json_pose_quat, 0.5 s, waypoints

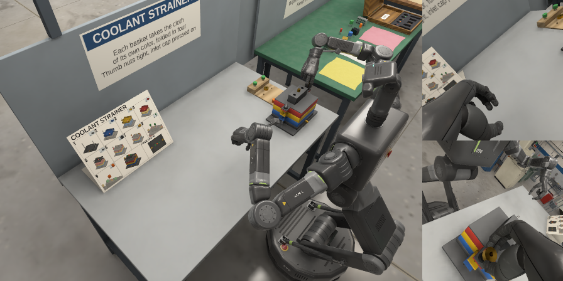R 412 -286 173, 0 0 -100, -34 94 0, 20, tips 15 29 124, 24 64 125, 5 63 125, -10 43 56, -22 42 51. L 397 280 163, -1 -9 -100, -99 17 0, 28, tips 15 -25 124, 24 -68 125, 6 -69 125, -10 -40 66, -22 -39 59. Base. Camera -93 1021 1188, 45 -48 -75, -73 -68 0
{"right": {"position": [0.412, -0.286, 0.173], "rotation": [0.000, -0.173, 0.985, 0.001], "gripper": 0.020, "thumb": [0.015, 0.029, 0.124], "index": [0.024, 0.064, 0.125], "middle": [0.005, 0.063, 0.125], "ring": [-0.010, 0.043, 0.056], "little": [-0.022, 0.042, 0.051]}, "left": {"position": [0.397, 0.280, 0.163], "rotation": [0.034, 0.644, -0.764, 0.030], "gripper": 0.028, "thumb": [0.015, -0.025, 0.124], "index": [0.024, -0.068, 0.125], "middle": [0.006, -0.069, 0.125], "ring": [-0.010, -0.040, 0.066], "little": [-0.022, -0.039, 0.059]}, "base": [0.000, 0.000, 0.000]}

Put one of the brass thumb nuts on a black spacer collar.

{"right": {"position": [0.412, -0.286, 0.170], "gripper": 0.005, "thumb": [0.019, 0.063, 0.110], "index": [0.021, 0.044, 0.117], "middle": [0.005, 0.046, 0.118], "little": [-0.021, 0.042, 0.051]}, "left": {"gripper": 0.029, "thumb": [0.015, -0.026, 0.124], "middle": [0.006, -0.068, 0.125], "little": [-0.021, -0.039, 0.059]}}
